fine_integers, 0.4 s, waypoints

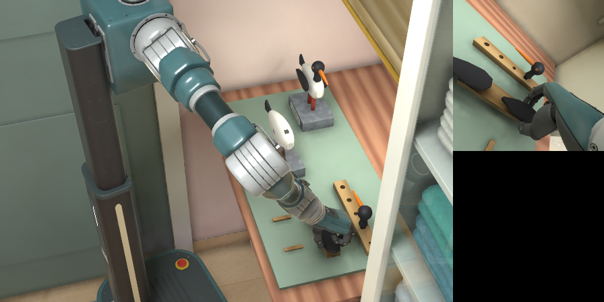R 335 -442 848, -3 -9 -100, 97 -25 0, 38, tips 15 18 124, 24 71 125, 7 72 126, -10 41 66, -21 40 59. Base. Camera -392 -1345 2290, 31 64 -70, 88 -47 -3
33457,-44247,84825,24391,18942,-1129,3829,1512,1809,12437,2434,7105,12550,669,7172,12598,-966,4053,6564,-2149,3960,5920,0,0,0

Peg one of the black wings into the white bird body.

33465,-44248,84818,24391,18941,-1127,2091,1613,3534,12107,2295,6495,12352,569,6414,12337,-966,4053,6264,-2149,3960,5720,1,2,2
